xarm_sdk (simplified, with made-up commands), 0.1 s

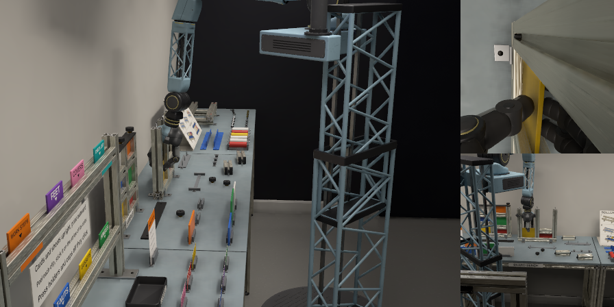R 599 359 897, 19 18 -96, 69 67 26, 5, tips 0 -16 175, 30 13 178, 0 13 178, -30 12 178. Base. Camera -1246 1716 1621, 70 -66 -28, -69 -73 1
arm.set_servo_cartesian([598.9, 359.1, 896.6, 164.8, -0.1, 134.1])
arm.set_gripper_position(28)
arm.move_thumb(0.0, -15.7, 175.2)
arm.move_index(30.3, 12.9, 178.0)
arm.move_middle(0.0, 12.7, 177.7)
arm.move_ring(-30.3, 12.2, 178.2)
base.move(0.0, 0.0, 0.0)

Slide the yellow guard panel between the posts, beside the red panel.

arm.set_gripper_position(62)
arm.move_thumb(0.0, -19.7, 175.2)
arm.move_index(30.3, 16.4, 178.0)
arm.move_middle(0.0, 16.2, 177.7)
arm.move_ring(-30.3, 15.7, 178.2)
